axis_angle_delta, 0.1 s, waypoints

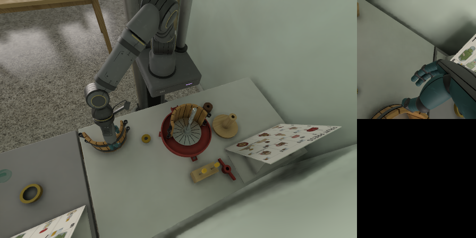R 366 -311 195, -21 14 -97, 91 -34 -25, 36, tips 13 15 104, 20 63 105, 5 64 105. Base. Camera 656 -251 832, -39 28 -88, 40 91 11

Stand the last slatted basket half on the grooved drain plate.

position: -0.4 -1.8 -0.8; rotation: -0.13 0.05 0.99 7.3; gripper: 3.6; thumb: 0.0 0.0 0.0; middle: 0.0 0.0 0.0
base: 0.0 -0.1 0.0
